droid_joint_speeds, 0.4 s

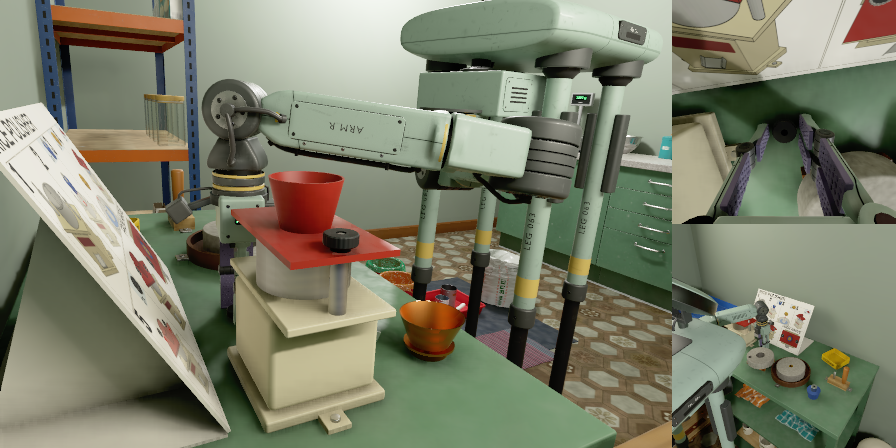R joints -61 98 82 102 81 96 -23, 722 79 875, 0 0 -100, -33 -94 0, 38. Torso joints 608. Base. Camera 965 590 1135, -60 -76 -26, -79 61 5

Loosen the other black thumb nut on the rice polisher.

[0.01, 0.05, -0.06, -0.03, -0.06, 0.05, 0.02, 0.68, 0.000, 0.000, 0.000, 0.000]
